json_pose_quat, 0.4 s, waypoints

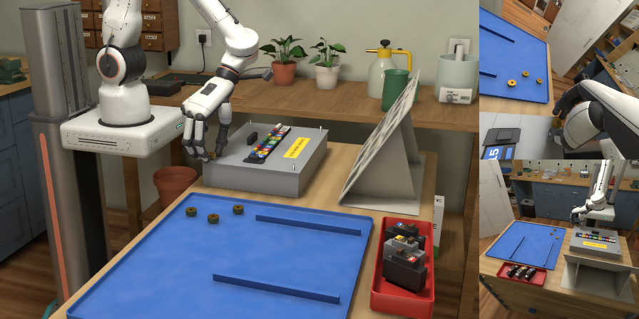R 407 -160 94, -1 1 -100, -47 -88 0, 29, tips 21 41 176, 34 91 178, 9 91 177, -14 58 87, -31 57 79. Base. Camera 950 -1406 599, -32 87 -36, 94 34 -2
{"arm": {"position": [0.407, -0.160, 0.094], "rotation": [0.003, -0.970, 0.243, 0.007], "gripper": 0.029, "thumb": [0.021, 0.041, 0.176], "index": [0.034, 0.091, 0.178], "middle": [0.009, 0.091, 0.177], "ring": [-0.014, 0.058, 0.087], "little": [-0.031, 0.057, 0.079]}, "base": [0.000, 0.000, 0.000]}

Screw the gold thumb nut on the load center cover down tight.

{"arm": {"position": [0.406, -0.159, 0.094], "rotation": [-0.003, -0.999, 0.038, 0.004], "gripper": 0.018, "thumb": [0.021, 0.045, 0.177], "index": [0.034, 0.084, 0.178], "middle": [0.009, 0.086, 0.178], "ring": [-0.014, 0.057, 0.094], "little": [-0.030, 0.055, 0.084]}}
